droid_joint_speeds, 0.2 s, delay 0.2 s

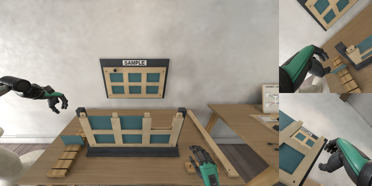R joints -34 26 -3 99 20 49 -1, 377 -277 973, 96 12 -26, 25 7 97, 51, tips 15 13 125, 21 80 125, 4 80 125, -13 80 122, -27 82 109. L joints 73 80 -66 94 79 -62 11, 515 447 1161, -1 4 -100, -100 5 2, 26, tips 15 -26 124, 24 -67 125, 6 -68 125, -10 -40 66, -21 -39 60. Torso joints 406. Base. Head 0 28. Camera 95 0 1493, 88 0 -48, 0 -100 0

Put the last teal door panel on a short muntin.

[0.00, 0.00, 0.00, 0.00, 0.00, 0.00, 0.00, 0.46, 0.000, 0.000, 0.000, 0.000, 0.000, 0.000, 0.000, 0.000, 0.000, 0.000, 0.000, 0.000, 0.000, 0.000, 0.000, -0.34, -0.17, -0.12, -0.47, 0.14, 0.55, -0.28, 0.73, 0.000, 0.000, 0.000, 0.000, 0.000, 0.000, 0.000, 0.000, 0.000, 0.000, 0.000, 0.000, 0.000, 0.000, 0.000, 0.000, 0.000, 0.000, 0.00, 0.00, 0.00]
